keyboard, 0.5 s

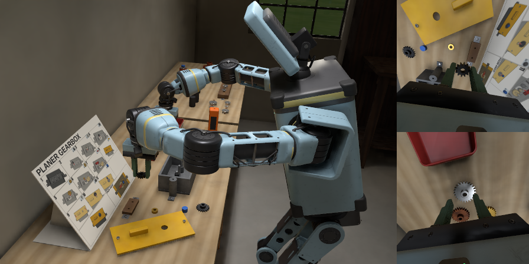R -126 753 1548, -1 100 0, 99 1 -17, 47. L -167 669 1033, 0 100 -1, -98 0 18, 33. Base. Camera 815, 2 44 90, 100 -4 0

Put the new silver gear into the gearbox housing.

R> d5 f30 x12 L> x33
